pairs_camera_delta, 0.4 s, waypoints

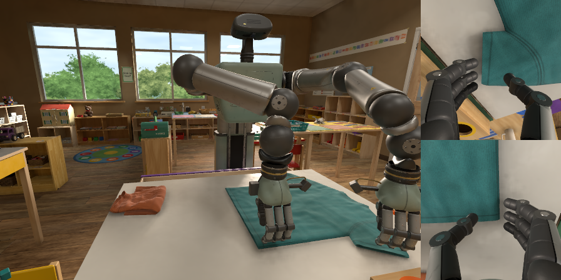R 148 225 524, -1 97 26, 19 25 -95, 42, tips 0 -31 145, 23 29 147, 0 29 146, -23 29 147. L 436 230 505, 2 97 26, 37 -25 90, 42, tips 0 31 145, 23 -29 146, 0 -29 147, -23 -29 147. Base. Camera 1167, 0 -97 -23

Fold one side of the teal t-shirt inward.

R: position x=+0 y=+28 z=+8 grip=-1 thumb thumb_x=+0 thumb_y=-1 thumb_z=+0 index index_x=+0 index_y=+0 index_z=+0 middle middle_x=+0 middle_y=+0 middle_z=+0 ring ring_x=+0 ring_y=+0 ring_z=+0 | L: position x=+0 y=+28 z=+5 rotation rx=-0.1 ry=+0.0 rz=+0.0 thumb thumb_x=+0 thumb_y=+0 thumb_z=+0 index index_x=+0 index_y=+0 index_z=+0 middle middle_x=+0 middle_y=+0 middle_z=+0 ring ring_x=+0 ring_y=+0 ring_z=+0
